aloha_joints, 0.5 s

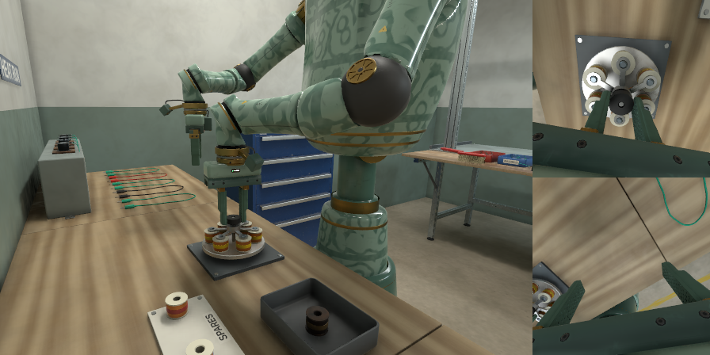R joints 46 37 -68 99 87 -105 94, 407 -182 171, 1 0 -100, -9 -100 0, 110. L joints 31 22 -66 92 68 -104 10, 346 95 85, 0 0 -100, 99 13 0, 31. Torso joints 511. Base. Camera 437 715 320, -25 -94 -23, -97 25 1
[0.537, 0.379, -1.152, 1.604, 1.183, -1.815, 0.170, 0.28, 0.806, 0.640, -1.195, 1.722, 1.516, -1.832, 1.648, 1.00, 0.511, 0.000, 0.000, 0.000]

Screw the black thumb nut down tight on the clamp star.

[0.666, 0.423, -1.333, 1.605, 1.240, -1.692, -0.987, 0.00, 0.807, 0.640, -1.195, 1.721, 1.516, -1.832, 1.647, 1.00, 0.511, 0.000, 0.000, 0.000]
